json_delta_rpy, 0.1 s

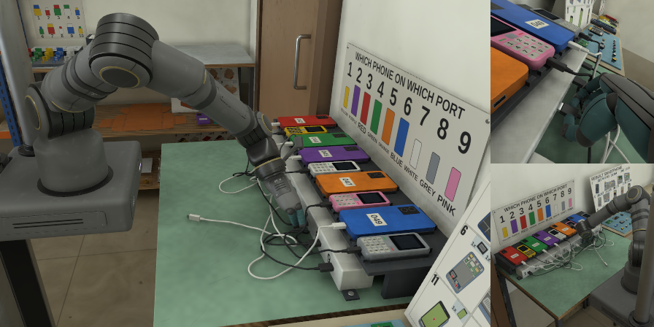R 514 -144 18, 41 0 -91, -2 -100 -1, 5, tips 12 26 91, 15 50 93, 6 38 53. Base. Camera 297 -776 502, 14 88 -46, 99 -15 1

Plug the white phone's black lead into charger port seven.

{"arm": {"position": {"x": 0.7, "y": 0.0, "z": 0.0}, "grip": 0.00}}
